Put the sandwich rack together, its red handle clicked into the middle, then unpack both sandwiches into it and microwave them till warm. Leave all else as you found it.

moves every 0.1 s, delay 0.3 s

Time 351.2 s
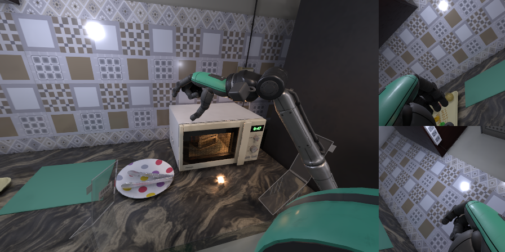C523 R497535358447577537437436543048t515504624i515589625m506544574r490540566l478539559e587579311 L389563269478587545537550422026t515473624i521433626m504433625r488432622l472430609e403542143 E460521

hold
hold
hold
hold
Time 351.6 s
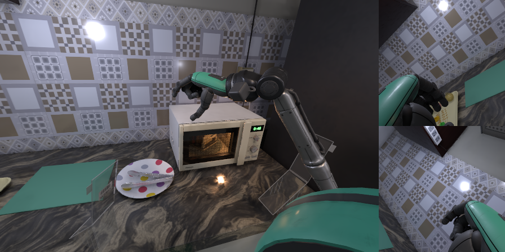C523 R497535358447577537437436543048t515504624i515589625m506544574r490540566l478539559e587579311 L389563269478587545537550422026t515473624i521433626m504433625r488432622l472430609e403542143 E460521

hold
hold
hold
hold
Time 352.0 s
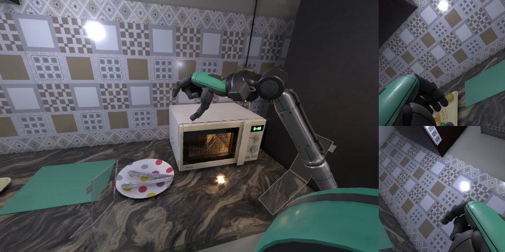C523 R497535358447577537437436543048t515504624i515589625m506544574r490540566l478539559e587579311 L389563269478587545537550422026t515473624i521433626m504433625r488432622l472430609e403542143 E460521

hold
hold
hold
hold
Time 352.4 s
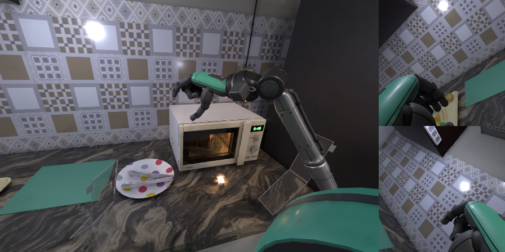C523 R497535358447577537437436543048t515504624i515589625m506544574r490540566l478539559e587579311 L389563269478587545537550422026t515473624i521433626m504433625r488432622l472430609e403542143 E460521

hold
hold
hold
hold
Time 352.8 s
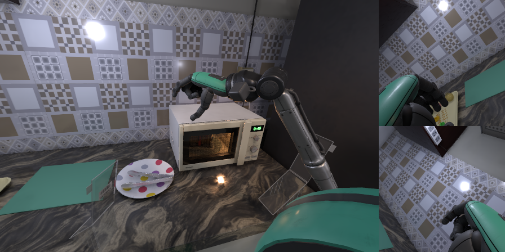C523 R497535358447577537437436543048t515504624i515589625m506544574r490540566l478539559e587579311 L389563269478587545537550422026t515473624i521433626m504433625r488432622l472430609e403542143 E460521

hold
hold
hold
hold
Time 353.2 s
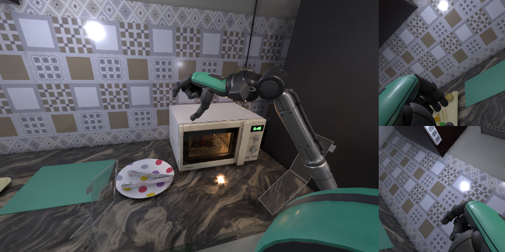C523 R497535358447577537437436543048t515504624i515589625m506544574r490540566l478539559e587579311 L389563269478587545537550422026t515473624i521433626m504433625r488432622l472430609e403542143 E460521

hold
hold
hold
hold
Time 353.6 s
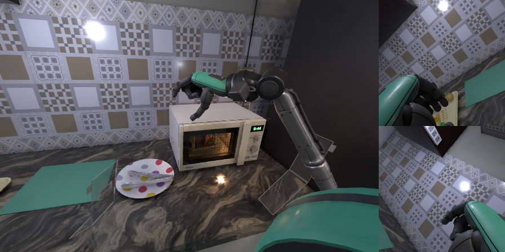C523 R497535358447577537437436543048t515504624i515589625m506544574r490540566l478539559e587579311 L389563269478587545537550422026t515473624i521433626m504433625r488432622l472430609e403542143 E460521

hold
hold
hold
hold
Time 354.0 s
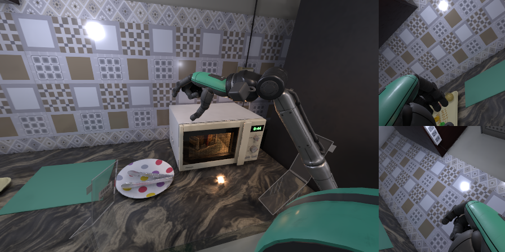C523 R497535358447577537437436543048t515504624i515589625m506544574r490540566l478539559e587579311 L389563269478587545537550422026t515473624i521433626m504433625r488432622l472430609e403542143 E460521

hold
hold
hold
hold
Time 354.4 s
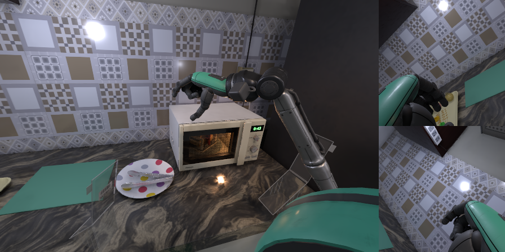C523 R497535358447577537437436543048t515504624i515589625m506544574r490540566l478539559e587579311 L389563269478587545537550422026t515473624i521433626m504433625r488432622l472430609e403542143 E460521

hold
hold
hold
hold
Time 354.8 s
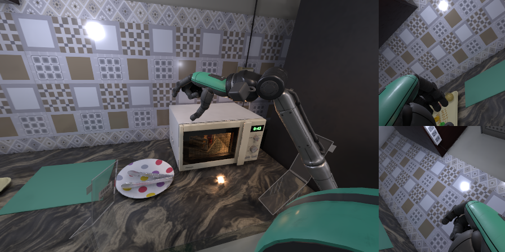C523 R497535358447577537437436543048t515504624i515589625m506544574r490540566l478539559e587579311 L389563269478587545537550422026t515473624i521433626m504433625r488432622l472430609e403542143 E460521

hold
hold
hold
hold
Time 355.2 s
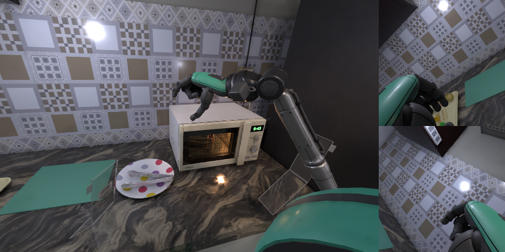C523 R497535358447577537437436543048t515504624i515589625m506544574r490540566l478539559e587579311 L389563269478587545537550422026t515473624i521433626m504433625r488432622l472430609e403542143 E460521

hold
hold
hold
hold
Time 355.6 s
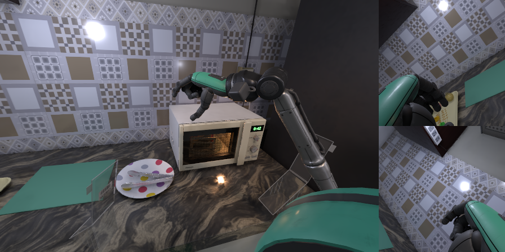C523 R497535358447577537437436543048t515504624i515589625m506544574r490540566l478539559e587579311 L389563269478587545537550422026t515473624i521433626m504433625r488432622l472430609e403542143 E460521

hold
hold
hold
hold
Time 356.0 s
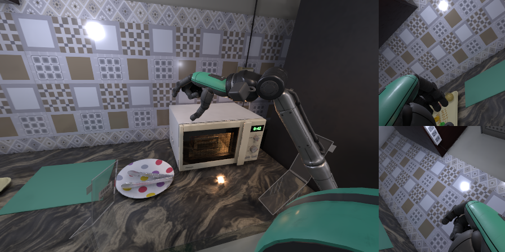C523 R497535358447577537437436543048t515504624i515589625m506544574r490540566l478539559e587579311 L389563269478587545537550422026t515473624i521433626m504433625r488432622l472430609e403542143 E460521

hold
hold
hold
hold
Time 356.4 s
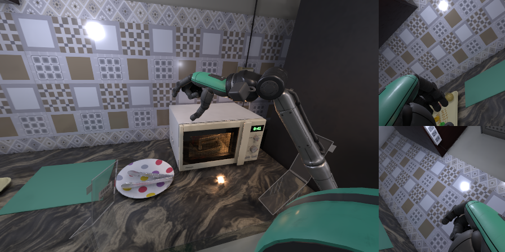C523 R497535358447577537437436543048t515504624i515589625m506544574r490540566l478539559e587579311 L389563269478587545537550422026t515473624i521433626m504433625r488432622l472430609e403542143 E460521

hold
hold
hold
hold
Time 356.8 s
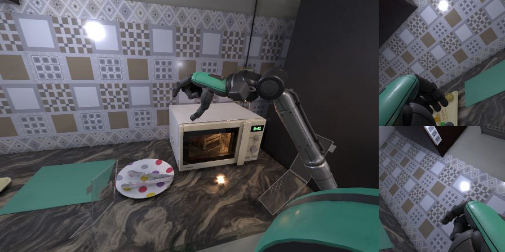C523 R497535358447577537437436543048t515504624i515589625m506544574r490540566l478539559e587579311 L389563269478587545537550422026t515473624i521433626m504433625r488432622l472430609e403542143 E460521

hold
hold
hold
hold
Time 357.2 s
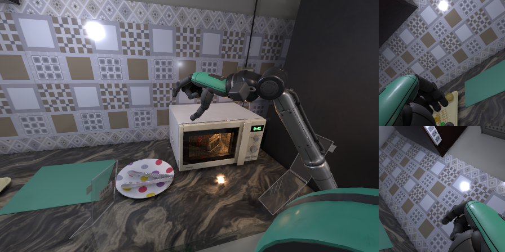C523 R497535358447577537437436543048t515504624i515589625m506544574r490540566l478539559e587579311 L389563269478587545537550422026t515473624i521433626m504433625r488432622l472430609e403542143 E460521

hold
hold
hold
hold
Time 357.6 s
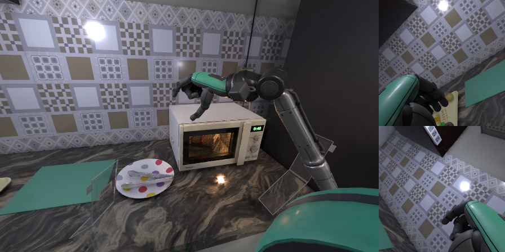C523 R497535358447577537437436543048t515504624i515589625m506544574r490540566l478539559e587579311 L389563269478587545537550422026t515473624i521433626m504433625r488432622l472430609e403542143 E460521

hold
hold
hold
hold
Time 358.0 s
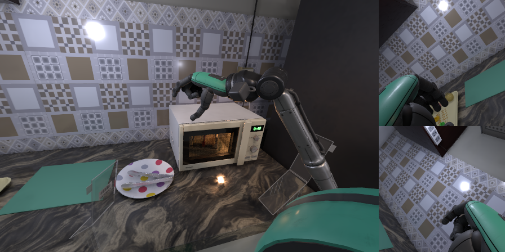C523 R497535358447577537437436543048t515504624i515589625m506544574r490540566l478539559e587579311 L389563269478587545537550422026t515473624i521433626m504433625r488432622l472430609e403542143 E460521

hold
hold
hold
hold
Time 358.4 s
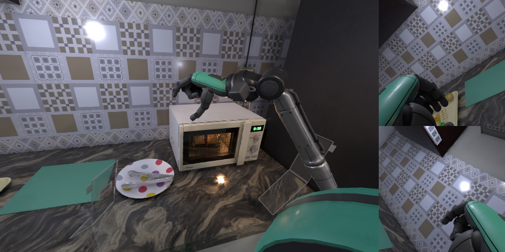C523 R497535358447577537437436543048t515504624i515589625m506544574r490540566l478539559e587579311 L389563269478587545537550422026t515473624i521433626m504433625r488432622l472430609e403542143 E460521

hold
hold
hold
hold
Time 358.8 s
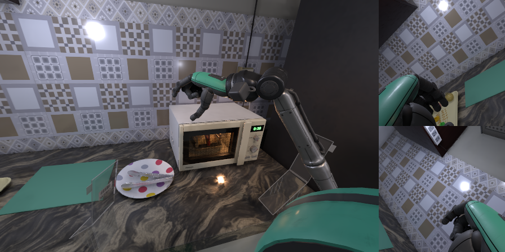C523 R497535358447577537437436543048t515504624i515589625m506544574r490540566l478539559e587579311 L389563269478587545537550422026t515473624i521433626m504433625r488432622l472430609e403542143 E460521

hold
hold
hold
hold
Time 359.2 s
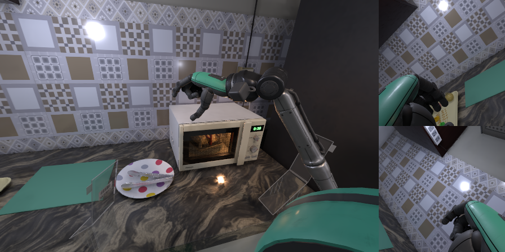C523 R497535358447577537437436543048t515504624i515589625m506544574r490540566l478539559e587579311 L389563269478587545537550422026t515473624i521433626m504433625r488432622l472430609e403542143 E460521

hold
hold
hold
hold
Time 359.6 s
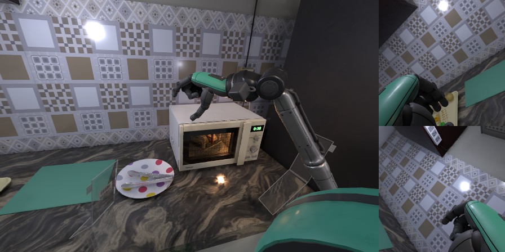C523 R497535358447577537437436543048t515504624i515589625m506544574r490540566l478539559e587579311 L389563269478587545537550422026t515473624i521433626m504433625r488432622l472430609e403542143 E460521

hold
hold
hold
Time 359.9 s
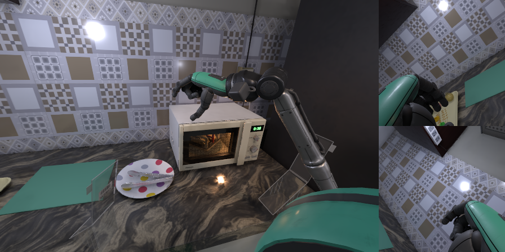C523 R497535358447577537437436543048t515504624i515589625m506544574r490540566l478539559e587579311 L389563269478587545537550422026t515473624i521433626m504433625r488432622l472430609e403542143 E460521

hold
hold
hold
hold
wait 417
done
